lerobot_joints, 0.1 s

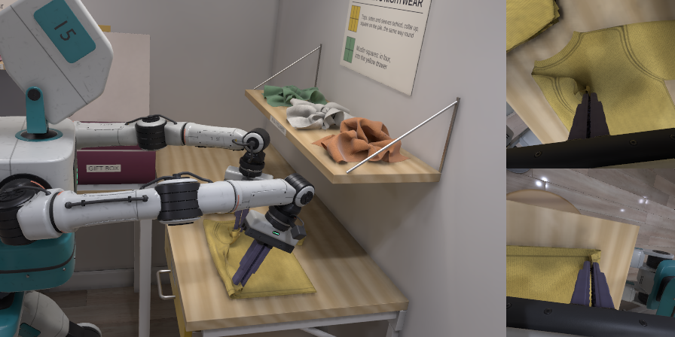R joints 104 21 -118 47 -53 107 -65, 511 -237 833, -44 3 -90, -90 4 44, 4. L joints 97 -11 -92 24 -81 100 -80, 577 6 841, -10 0 -99, 90 -43 -9, 2. Torso joints 208. Base. Camera 186 -1178 1504, 31 88 -36, 95 -30 9
{"right_j1.pos": 103.8, "right_j2.pos": 20.6, "right_j3.pos": -118.4, "right_j4.pos": 46.6, "right_j5.pos": -53.3, "right_j6.pos": 106.6, "right_j7.pos": -65.5, "right_grip.pos": 3, "left_j1.pos": 97.1, "left_j2.pos": -11.4, "left_j3.pos": -91.6, "left_j4.pos": 23.7, "left_j5.pos": -81.2, "left_j6.pos": 100.1, "left_j7.pos": -79.7, "left_grip.pos": 2, "t1.pos": 208.5, "forward.pos": 0.0, "left.pos": 0.0, "turn_left.pos": 0.0}

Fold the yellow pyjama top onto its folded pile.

{"right_j1.pos": 103.1, "right_j2.pos": 19.6, "right_j3.pos": -118.4, "right_j4.pos": 44.5, "right_j5.pos": -53.3, "right_j6.pos": 107.5, "right_j7.pos": -66.3, "right_grip.pos": 4, "left_j1.pos": 96.5, "left_j2.pos": -14.6, "left_j3.pos": -92.1, "left_j4.pos": 16.9, "left_j5.pos": -81.6, "left_j6.pos": 100.4, "left_j7.pos": -84.3, "left_grip.pos": 1, "t1.pos": 208.5, "forward.pos": 0.0, "left.pos": 0.0, "turn_left.pos": 0.0}
